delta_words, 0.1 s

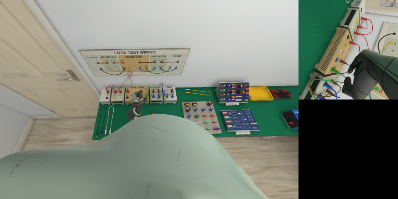R -43 858 492, 65 45 61, -73 18 65, 4, tips 22 40 129, 24 74 131, 8 52 89, -14 49 80. Base. Head 15 61. Camera 1001, 0 88 48, 100 0 0

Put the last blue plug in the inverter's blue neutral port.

R right 12 up 8 near 11 tipnear 5 ccw 3 close 1t500500500i500499500m500500500r500499499 B500500500 E501500
